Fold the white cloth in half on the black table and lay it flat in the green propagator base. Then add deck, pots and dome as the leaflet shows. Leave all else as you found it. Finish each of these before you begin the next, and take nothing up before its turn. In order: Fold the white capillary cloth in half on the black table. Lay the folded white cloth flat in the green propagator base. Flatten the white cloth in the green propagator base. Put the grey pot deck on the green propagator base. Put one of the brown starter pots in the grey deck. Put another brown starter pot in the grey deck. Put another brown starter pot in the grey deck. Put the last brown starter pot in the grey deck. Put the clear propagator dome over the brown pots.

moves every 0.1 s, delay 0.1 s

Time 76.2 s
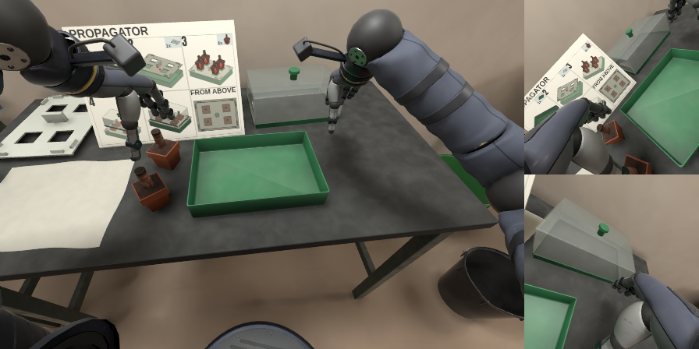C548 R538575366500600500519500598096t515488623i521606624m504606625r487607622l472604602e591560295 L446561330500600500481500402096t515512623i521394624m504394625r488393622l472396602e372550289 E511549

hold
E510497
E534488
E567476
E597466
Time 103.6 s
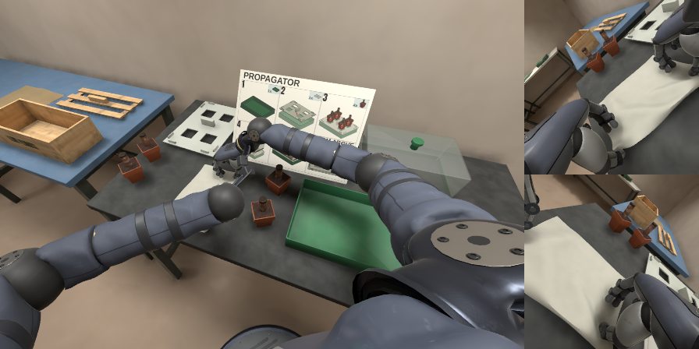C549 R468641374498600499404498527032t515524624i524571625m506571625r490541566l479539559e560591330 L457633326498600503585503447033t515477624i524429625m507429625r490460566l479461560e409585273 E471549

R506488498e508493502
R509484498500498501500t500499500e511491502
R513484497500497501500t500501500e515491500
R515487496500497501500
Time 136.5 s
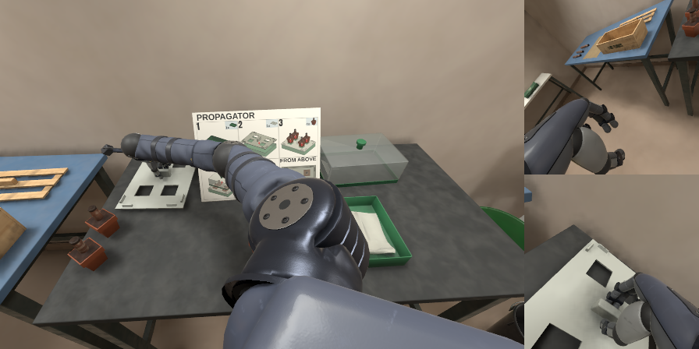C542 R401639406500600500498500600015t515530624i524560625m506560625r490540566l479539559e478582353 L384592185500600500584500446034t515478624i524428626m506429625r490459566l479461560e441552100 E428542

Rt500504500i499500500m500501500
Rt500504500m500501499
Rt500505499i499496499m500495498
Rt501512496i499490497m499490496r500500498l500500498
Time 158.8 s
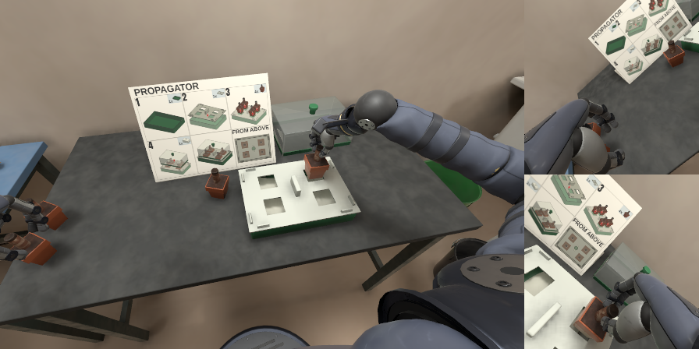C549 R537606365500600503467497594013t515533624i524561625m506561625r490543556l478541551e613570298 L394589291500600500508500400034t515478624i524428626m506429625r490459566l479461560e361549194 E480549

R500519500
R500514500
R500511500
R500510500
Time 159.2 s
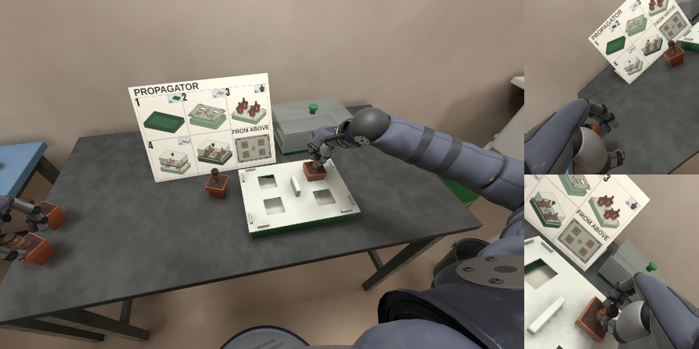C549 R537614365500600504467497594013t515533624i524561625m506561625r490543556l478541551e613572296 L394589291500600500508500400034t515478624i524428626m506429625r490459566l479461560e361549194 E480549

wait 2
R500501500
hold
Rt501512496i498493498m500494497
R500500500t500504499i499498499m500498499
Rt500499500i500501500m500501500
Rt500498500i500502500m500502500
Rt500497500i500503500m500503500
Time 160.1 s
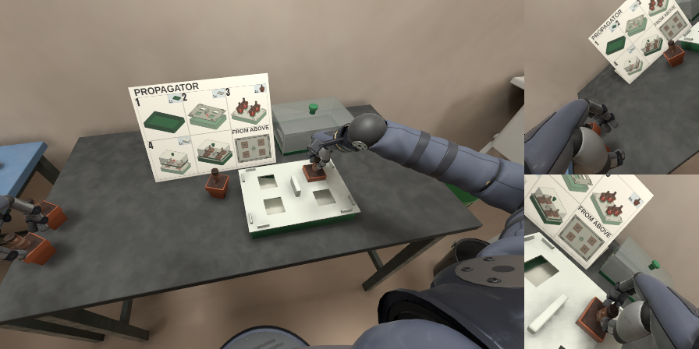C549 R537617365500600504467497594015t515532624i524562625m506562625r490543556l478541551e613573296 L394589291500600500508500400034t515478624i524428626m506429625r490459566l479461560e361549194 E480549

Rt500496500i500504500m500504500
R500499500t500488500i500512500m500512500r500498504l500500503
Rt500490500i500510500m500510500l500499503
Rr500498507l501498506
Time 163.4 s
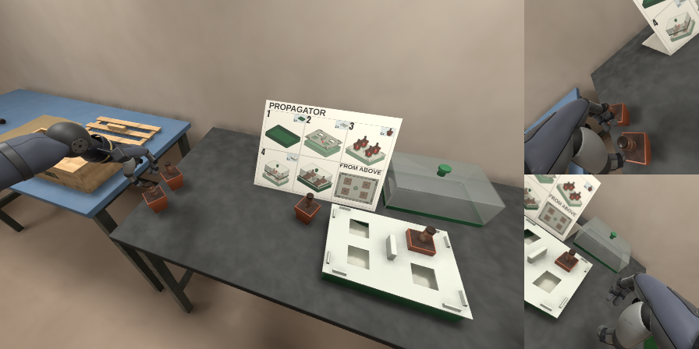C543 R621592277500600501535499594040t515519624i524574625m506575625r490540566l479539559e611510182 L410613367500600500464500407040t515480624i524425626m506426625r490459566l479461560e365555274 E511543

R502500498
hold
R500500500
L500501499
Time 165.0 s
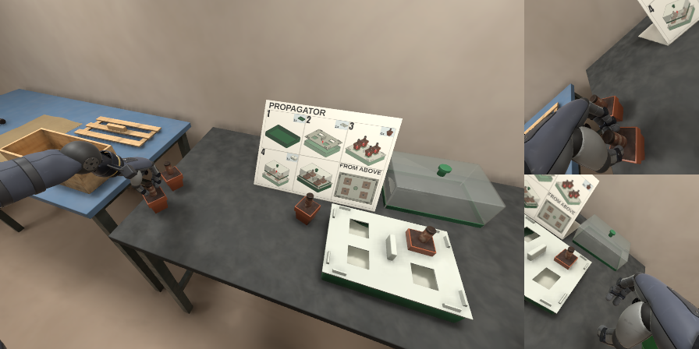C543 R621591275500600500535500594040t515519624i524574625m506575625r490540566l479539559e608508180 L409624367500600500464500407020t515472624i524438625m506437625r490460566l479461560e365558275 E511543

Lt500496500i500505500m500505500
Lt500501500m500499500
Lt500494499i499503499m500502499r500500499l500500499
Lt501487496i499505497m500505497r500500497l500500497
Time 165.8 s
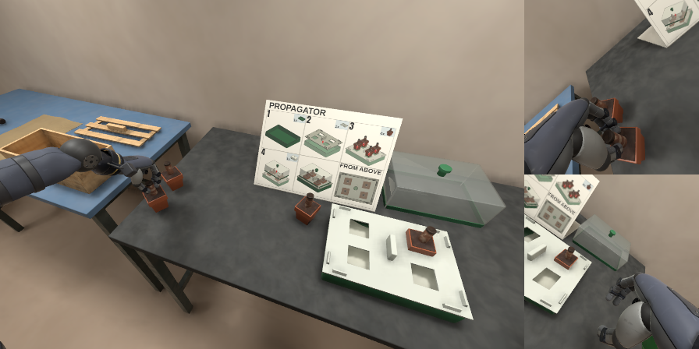C543 R621591275500600500535500594040t515519624i524574625m506575625r490540566l479539559e608508180 L411621367500600500464500407014t515469624i524441625m506440625r490460563l479461557e365557275 E511543

L545486491500508500500t501488497m499507498r500500497l500500498
L552491490500510500500t501486496i498508498m499508497r500500497l500500498e508501517
L553493490500510500500t501484495l500499498e510501520
L552494490500510500500m500508496r500499497l500499498
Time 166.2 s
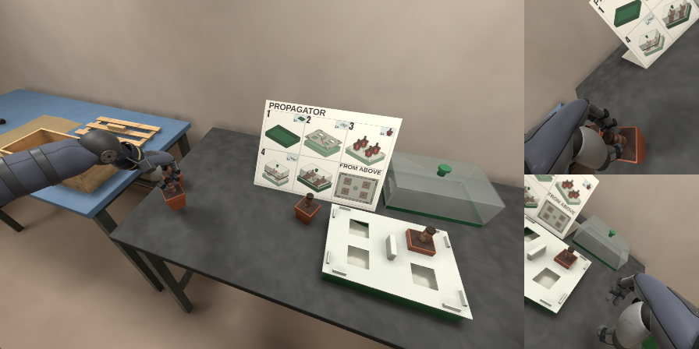C543 R621591275500600500535500594040t515519624i524574625m506575625r490540566l479539559e608508180 L431615363500600500452500412013t515469624i523442625m506440625r491460559l479460554e367557280 E511543

L552494488500510500500i499508497l500499498
L552493487500510499500
L551494485500510499500m500508497r499499499l500499499
L550494483500509500500
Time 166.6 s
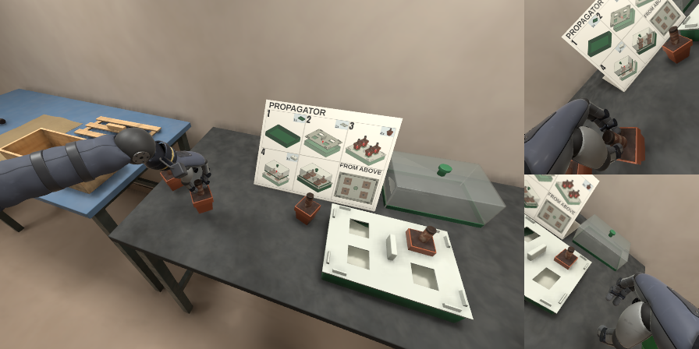C543 R621591275500600500535500594040t515519624i524574625m506575625r490540566l479539559e608508180 L457612356500600500438500422013t515469624i524442625m506440625r490459557l478459552e375560292 E511543

L550494482500509500500e521502525
L550494480500510500500r500499499e522500525
L549494478500510500500e525501525
L548494478500509500500
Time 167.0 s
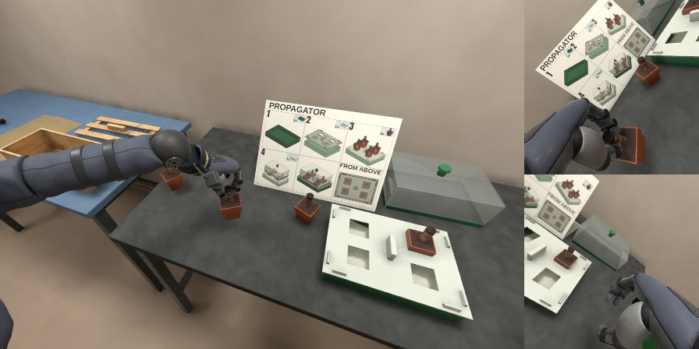C543 R621591275500600500535500594040t515519624i524574625m506575625r490540566l479539559e608508180 L476610349500600500428500430013t515469624i524442625m506440625r490458556l478458551e382561301 E511543

L548494478500509500500
L548494478500510500500
L549494479500510499500
L550494481500509499500e541498523
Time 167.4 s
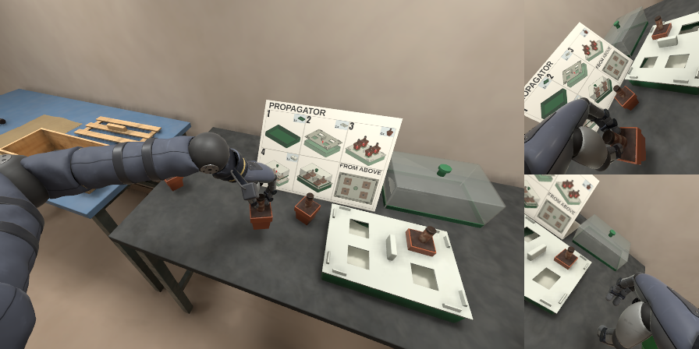C543 R621591275500600500535500594040t515519624i524574625m506575625r490540566l479539559e608508180 L498608339500600501419500442013t515469624i524442625m506440625r490458556l478458551e396562312 E511543

L550494485500509500500
L551494490500510500500
L553494494500510500500
L553494499500509499500
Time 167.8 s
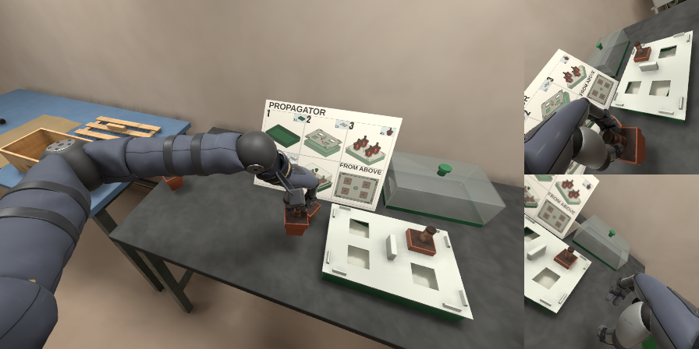C543 R621591275500600500535500594040t515519624i524574625m506575625r490540566l479539559e608508180 L521605333500600500411500454013t515469624i524442625m506440625r490458556l478458551e416562321 E511543

L553493503500509499500
L552493505500509499500e551493506
L552494506500509500500
L552496506501509499500
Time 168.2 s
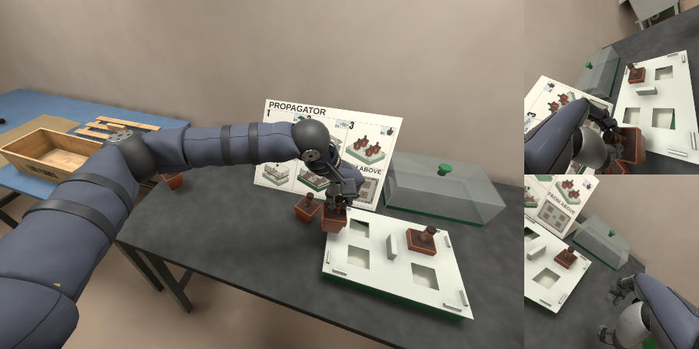C543 R621591275500600500535500594040t515519624i524574625m506575625r490540566l479539559e608508180 L544602334500600500405499467013t515469624i524442625m506440625r490458556l478458551e438560325 E511543

L550498506501509499500
L536506505500506499500
L520512503500503499500
L507509502501502499500
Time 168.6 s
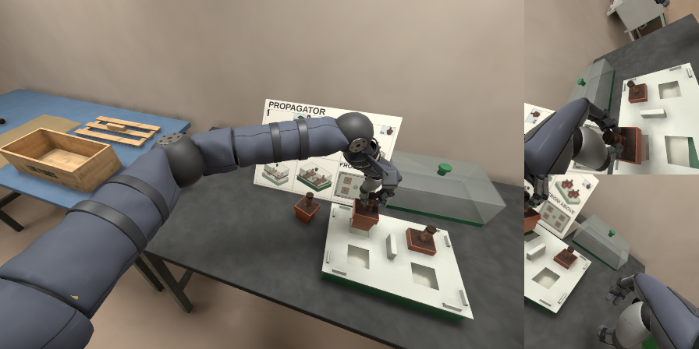C543 R621591275500600500535500594040t515519624i524574625m506575625r490540566l479539559e607508180 L563603336500600499402500478013t515469624i524442625m506440625r490458556l478458551e459560323 E511543

L500503501
hold
Lt502484495r500499500
L500501500500499500500
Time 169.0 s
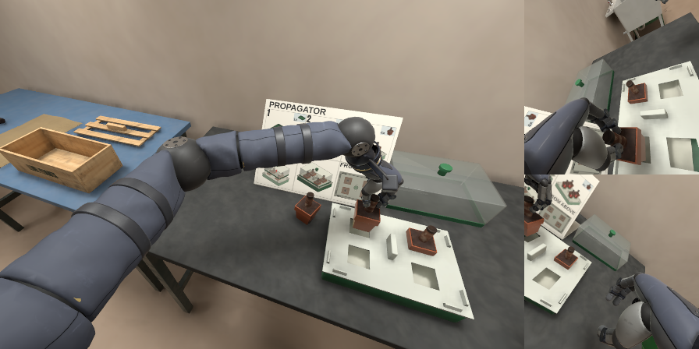C543 R621591275500600500535500594040t515519624i524574625m506575625r490540566l479539559e608508180 L564605337500600500402500480013t515469624i524442625m506440625r490458556l478458551e461562323 E511543

L501508500501498500500
L501516499503497501500
L500522499
L500524500e500509498
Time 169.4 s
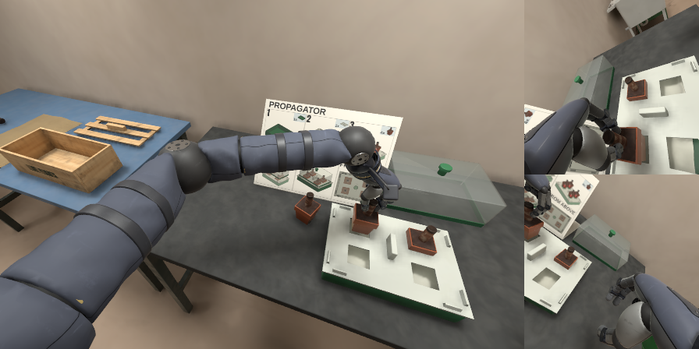C543 R621591275500600500535500594040t515519624i524574625m506575625r490540566l479539559e608508180 L565610337499600503403500477013t516469624i524442625m506440625r490457556l478458551e462563322 E511543

L500520501
L500514500
L499512499
L499510500
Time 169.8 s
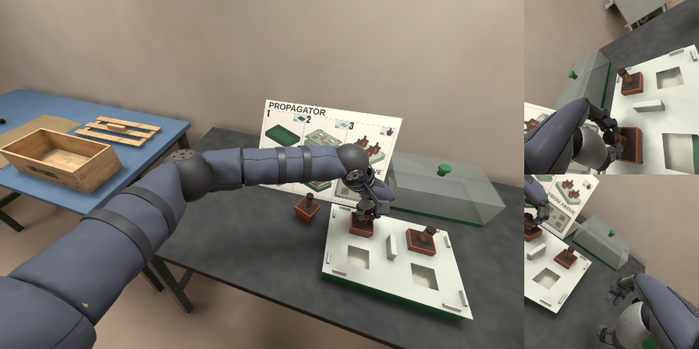C543 R621591275500600500535500594040t515519624i524574625m506575625r490540566l479539559e608508180 L565619337499600503403500477013t516469624i524442625m506440625r490457556l478458551e462567321 E511543

L500506500
L500502500
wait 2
L500501500t501492498i499504499m500504498
L500500500t500499500i500500501m500501500
Lt500501500i500498500m500498500
Lt500502500i500497500m500497500
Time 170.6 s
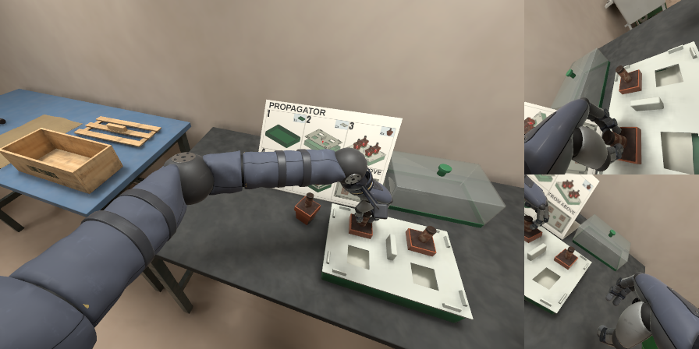C543 R621591275500600500535500594040t515519624i524574625m506575625r490540566l479539559e608508180 L565620337499600503403500476014t516470624i524442626m507440625r490457556l478458551e462569321 E511543

Lt500503500i500496499m500496500
Lt500508500i500489500m500490500r500501502l500501501
Lt500511500i500487500m500488500r500500504l500500503
Lt500507500r500501504l500501504
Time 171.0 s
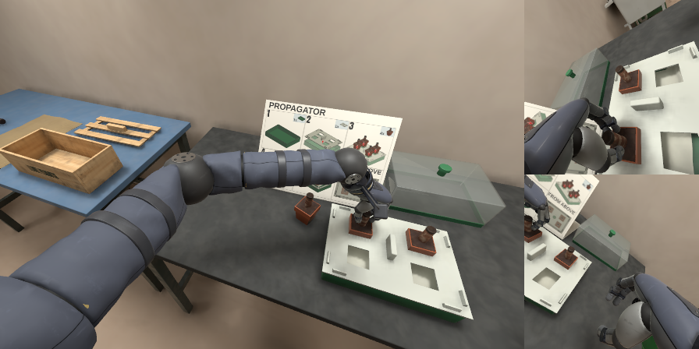C543 R621591275500600500535500594040t515519624i524574625m506575625r490540566l479539559e608508180 L565621337499600503403500476023t515474624i524436625m507435626r490457557l478458551e462569321 E511543

Ll501503504
Lr500503504l501502504
Lr500502504l501501504
R497501503500499501500e505507499
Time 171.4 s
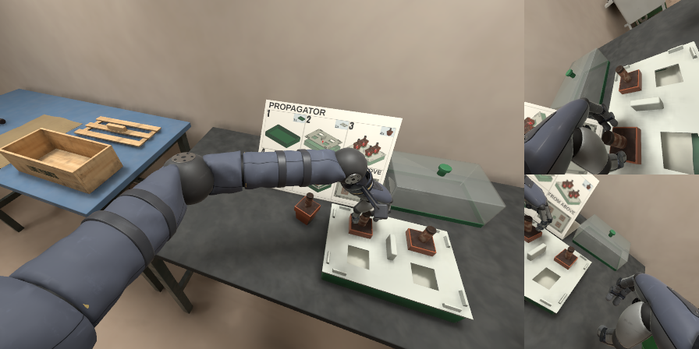C543 R621591275500600500535500594040t515519624i524574625m506575625r490540566l479539559e608508180 L565621337499600503403500476040t515481624i524426626m507425625r490459561l479461556e462569321 E511543

R494503507500498502500e512518498 Lr500500502
R490505511500496503500e518529498 Lr500500502l500500501
R486506515500494503500e523539501
R481504520501492502500e525543507
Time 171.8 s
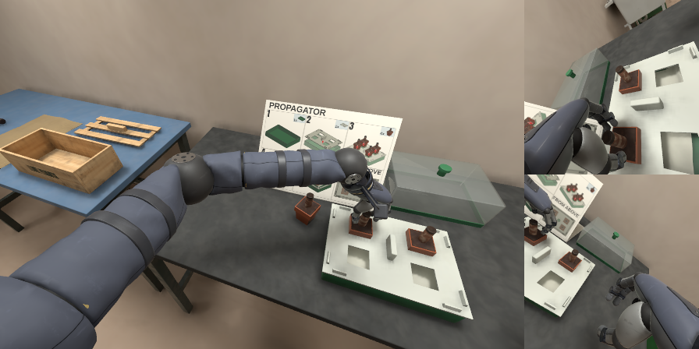C543 R619593278497600500532501595040t515519624i524574625m506575625r490540566l479539559e613516180 L565621337499600503403500476040t515481624i524426626m507425625r490460565l479461559e462569321 E511543

R478501524501490501500e525543514
R476497525500488500500e524542522
R476494525500488499500e522539527
R477492523500489498500e518531530
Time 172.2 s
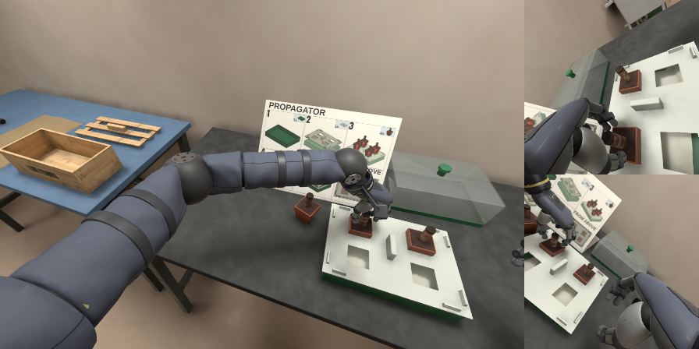C543 R609593288495600500517501598040t515519624i524574625m506575625r490540566l479539559e624535185 L565621337499600503403500476040t515481624i524426626m507425625r490460566l479461560e462569321 E511543

R481490518500490497500e514524526
R486491513500493497500
R491494508501496498500
R496499502500498499500
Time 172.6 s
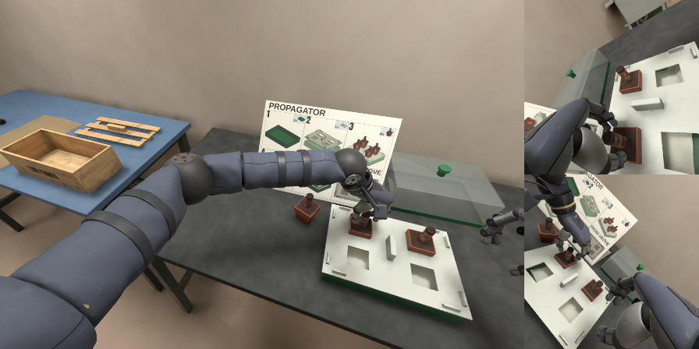C543 R601590297499600500502500600040t515519624i524574625m506575625r490540566l479539559e630546198 L565621337499600503403500476040t515481624i524426626m507425625r490460566l479461560e462569321 E511543

hold
hold
R492502506 L499487500
R483504514 L496473500500499500500
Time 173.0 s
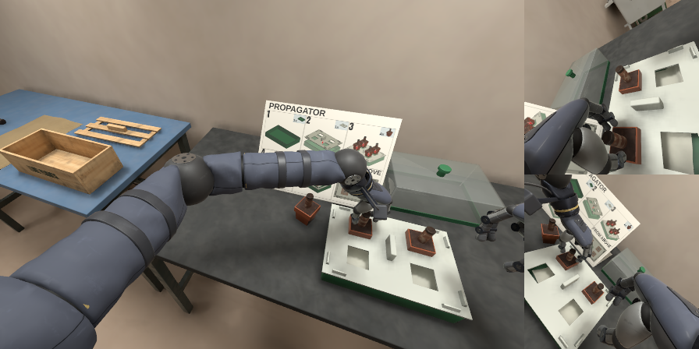C543 R600589297500600500501500600040t515519624i524574625m506575625r490540566l479539559e630546198 L565621337499600503403500476040t515481624i524426626m507425625r490460566l479461560e462569321 E511543

R474506522 L487463500500497500500
R467508527 L478458500500496500500
R464510530 L469458499499494500500e470477508
R463510531 L463463498499493500500e466476507
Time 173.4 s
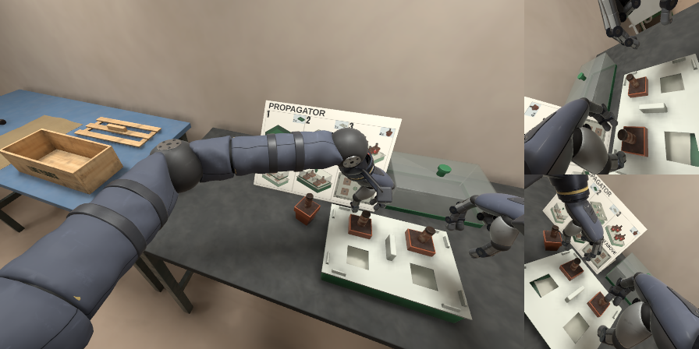C543 R588593307500600500501500600040t515519624i524574625m506575625r490540566l479539559e634554221 L557604337500600503404500472040t515481624i524426626m507425625r490460566l479461560e452559325 E511543

R462509530e495519559 L457472498499491500500e460483503
R463509530e490516556 L452481498499490500500
R463509531e485517554 L448489498499490500500
R463510530e481516552 L446495498499490501500
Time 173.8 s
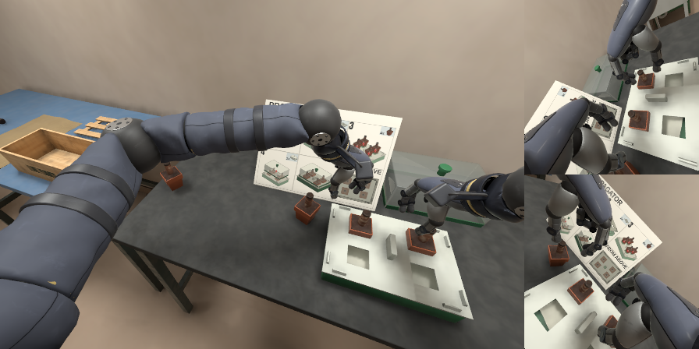C543 R573596320500600500501500600040t515519624i524574625m506575625r490540566l479539559e632560240 L541593336500600503408501460040t515481624i524426626m507425625r490460566l479461560e438554326 E511543

R463509530e478513549 L446498498499489501500
R463509530e475513546 L447500498499489501500
R464509530e472511543 L447500498499489500500
R464510530e472507539 L446501498499490500500
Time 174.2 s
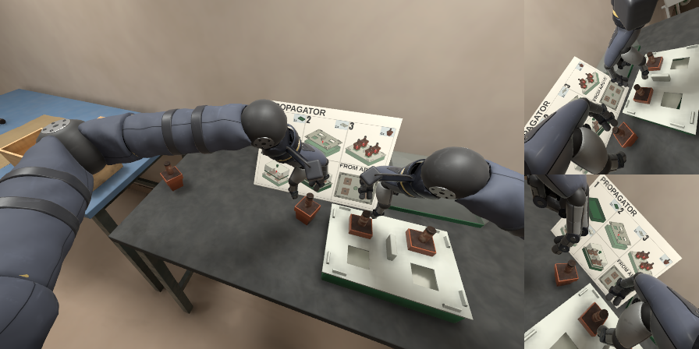C543 R557600333500600499501501600040t515519624i524574625m506575625r490540566l479539559e622567262 L517591335500600502416501446040t515481624i524426626m507425625r490460566l479461560e417553322 E511543

R463510530e469507537 L446501498500490501500
R463510529 L447500498500489501500
R464511529 L447500498499489500500
R467513527 L447500498499490500500
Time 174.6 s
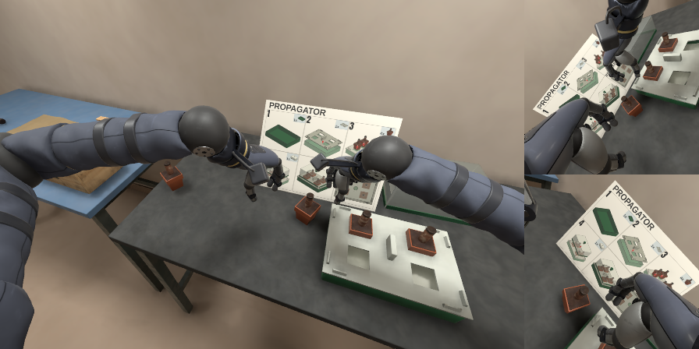C543 R541605347500600499501501600040t515519624i524574625m506575625r490540566l479539559e608570279 L494591334499600502426501432040t515481624i524426626m507425625r490460566l479461560e396553312 E511543

R478516518 L447501498499490500500
R490517509 L448500498499489500500
R497511503 L449499497499489501500
L449500497500490501500
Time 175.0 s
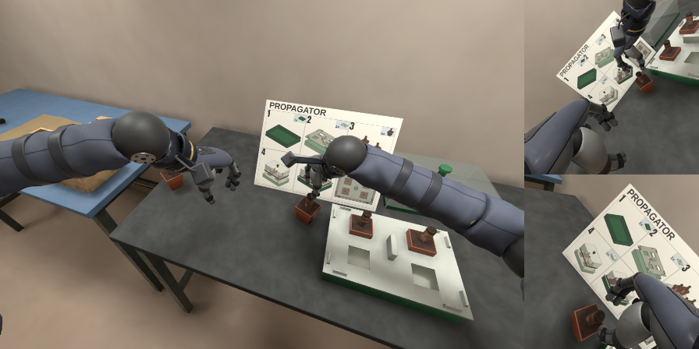C543 R531612355500600499501501600040t515519624i524574625m506575625r490540566l479539559e598574287 L470591333500600501438501421040t515481624i524426626m507425625r490460566l479461560e377554294 E511543

L448500498500490500500
L449500499499490500500
L459500498499492500500
L472500499500494500500
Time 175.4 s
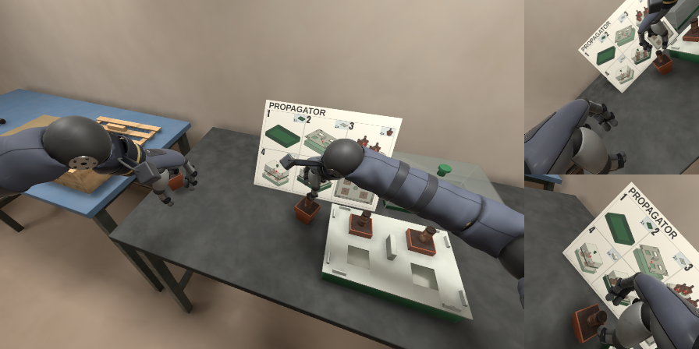C543 R530613356500600500501500600040t515519624i524574625m506575625r490540566l479539559e598575287 L447591333500600500452500412040t515481624i524426626m507425625r490460566l479461560e364552273 E511543

L486500500
hold
hold
hold
